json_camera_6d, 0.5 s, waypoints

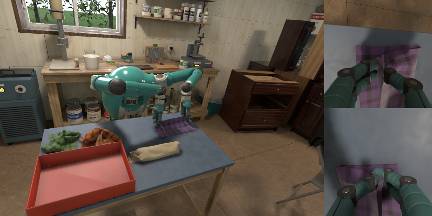R -34 113 1206, -12 98 18, -44 -22 87, 0, tips 0 -2 145, 12 0 145, -12 5 148. L 176 82 1310, 1 97 25, 43 22 -88, 0, tips 0 8 146, 12 -4 147, -12 -4 148. Base. Camera 689, 11 -88 -46
{"right": {"position": [-0.034, 0.113, 1.206], "rotation": [-0.890, -0.024, -0.455, -0.439, -0.217, 0.872], "gripper": 0.000, "thumb": [0.000, -0.002, 0.145], "index": [0.012, 0.000, 0.145], "middle": [-0.012, 0.005, 0.148]}, "left": {"position": [0.176, 0.082, 1.310], "rotation": [0.904, -0.115, 0.412, 0.427, 0.218, -0.877], "gripper": 0.000, "thumb": [0.000, 0.008, 0.146], "index": [0.012, -0.004, 0.147], "middle": [-0.012, -0.004, 0.148]}, "base": [0.000, 0.000, 0.000]}

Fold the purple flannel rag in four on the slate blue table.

{"right": {"position": [-0.037, 0.108, 1.211], "rotation": [-0.890, -0.015, -0.456, -0.437, -0.260, 0.861], "gripper": 0.020, "thumb": [0.000, -0.020, 0.146], "index": [0.012, 0.019, 0.147], "middle": [-0.012, 0.017, 0.146]}, "left": {"position": [0.173, 0.077, 1.315], "rotation": [0.904, -0.117, 0.411, 0.427, 0.259, -0.866], "gripper": 0.017, "thumb": [0.000, 0.018, 0.145], "index": [0.012, -0.017, 0.147], "middle": [-0.012, -0.017, 0.146]}, "base": [0.000, 0.000, 0.000]}
